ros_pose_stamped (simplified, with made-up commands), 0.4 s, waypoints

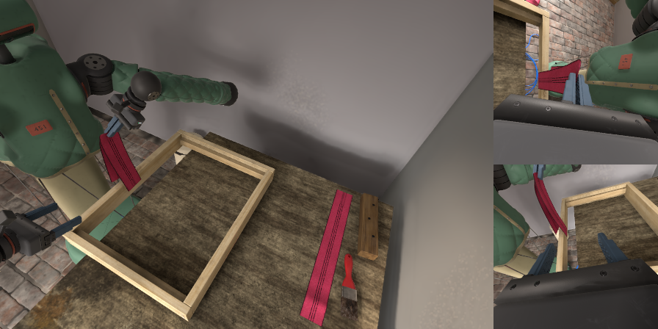R 548 -167 265, -19 90 -40, 98 21 0, 80. L 406 80 318, -39 -58 -72, -89 2 46, 4. Camera 1128 -186 890, -37 57 -73, 79 61 7
right_pose: {position: {x: 0.5477, y: -0.1674, z: 0.2648}, orientation: {x: -0.526, y: -0.651, z: -0.344, w: 0.425}}
right_gripper: {position: 0.0802}
left_pose: {position: {x: 0.4059, y: 0.0798, z: 0.3178}, orientation: {x: 0.698, y: -0.609, z: 0.049, w: 0.373}}
left_gripper: {position: 0.0038}

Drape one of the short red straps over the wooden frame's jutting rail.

right_pose: {position: {x: 0.5478, y: -0.1675, z: 0.2646}, orientation: {x: -0.526, y: -0.651, z: -0.344, w: 0.425}}
right_gripper: {position: 0.0795}
left_pose: {position: {x: 0.3922, y: 0.0783, z: 0.2486}, orientation: {x: 0.701, y: -0.605, z: 0.050, w: 0.374}}
left_gripper: {position: 0.0062}
